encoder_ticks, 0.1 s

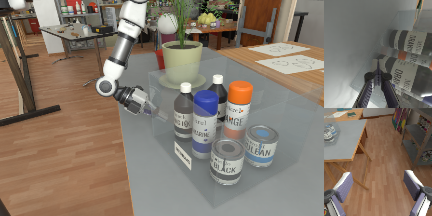R joints 122 43 104 87 -46 15, 597 -331 1006, 64 66 -38, 70 -71 -5, 96. L joints 98 54 126 -22 83 69, 409 493 850, 78 32 -54, 51 19 84, 0. Torso joints 740. Camera 713 -59 1237, -43 76 -49, 88 47 -4
3437,2543,3231,3036,1526,2218,96,3159,2658,3483,1797,2992,2828,0,740

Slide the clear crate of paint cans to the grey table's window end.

3435,2541,3228,3036,1525,2221,96,3151,2612,3464,1814,3003,2853,0,740
